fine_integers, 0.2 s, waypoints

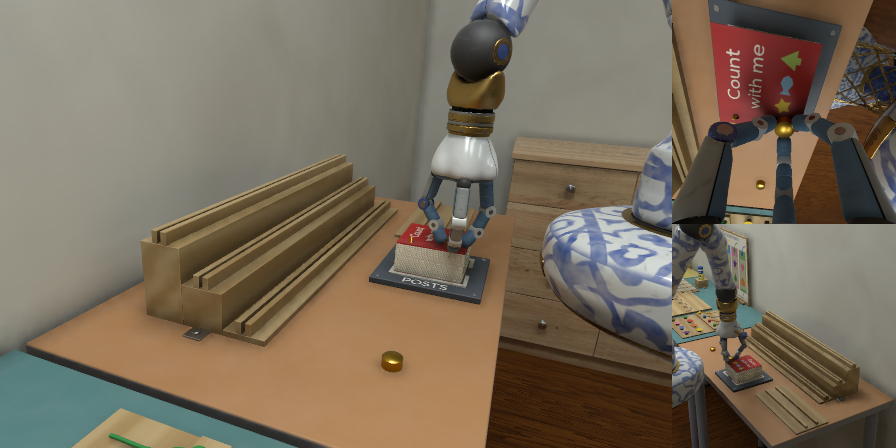R 347 42 76, 1 0 -100, -94 34 -1, 20, tips 0 -18 146, 16 10 146, -15 9 145. Base. Camera 277 701 301, 34 -89 -31, -93 -37 5
34736,4180,7555,-17966,25644,-129,2016,0,-1839,14572,1603,977,14624,-1477,859,14524,0,0,0

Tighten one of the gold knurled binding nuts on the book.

34739,4177,7534,-15191,27390,-146,545,0,-1626,14502,1191,713,14450,-1400,798,14498,0,-18,0
